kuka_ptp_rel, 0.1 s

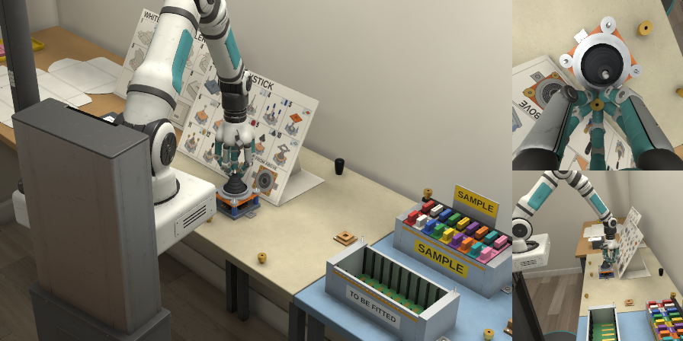R joints -16 41 107 -3 37 -61, 527 123 878, -9 -6 -99, 19 98 -8, 16, tips 0 -17 146, 16 -5 146, 10 12 146, -9 13 147, -16 -4 147. Torso joints 746. Base. Camera -980 -1042 2034, 69 50 -52, 59 -81 0

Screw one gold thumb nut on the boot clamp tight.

PTP_REL {A1 -0.10, A2 -0.05, A3 0.13, A4 -0.30, A5 -0.14, A6 11.70}
GRIP(0.3)
